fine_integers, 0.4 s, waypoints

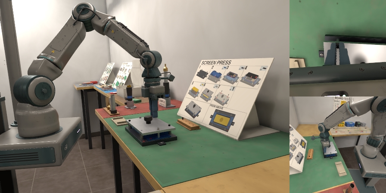R 505 53 59, 0 1 -100, 43 -90 0, 6. Base. Camera 431 -882 283, 4 99 -16, 100 -5 -6
50544,5338,5854,-30574,-6957,-86,631,0,0,0

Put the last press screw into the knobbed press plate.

50559,5355,6238,-30580,-6945,-85,2232,6,-1,4
